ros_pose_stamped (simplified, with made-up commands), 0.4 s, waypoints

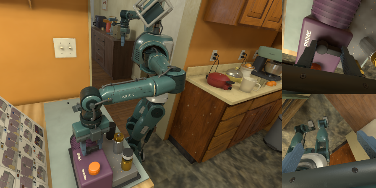R 251 -244 346, 0 0 -100, 0 -100 0, 110. L 270 660 140, 0 0 -100, -81 -59 0, 48. Base. Camera 157 1067 604, -8 -88 -47, -99 1 13
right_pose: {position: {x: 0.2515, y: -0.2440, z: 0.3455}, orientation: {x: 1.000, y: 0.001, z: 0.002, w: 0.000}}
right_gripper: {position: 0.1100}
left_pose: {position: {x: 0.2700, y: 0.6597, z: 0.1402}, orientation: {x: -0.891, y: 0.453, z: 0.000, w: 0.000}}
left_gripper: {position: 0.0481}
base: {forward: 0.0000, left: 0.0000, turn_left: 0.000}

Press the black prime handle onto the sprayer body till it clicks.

right_pose: {position: {x: 0.2519, y: -0.2434, z: 0.3457}, orientation: {x: 1.000, y: 0.001, z: 0.002, w: 0.001}}
left_pose: {position: {x: 0.2706, y: 0.6599, z: 0.1282}, orientation: {x: -0.891, y: 0.453, z: 0.000, w: 0.000}}
left_gripper: {position: 0.0386}
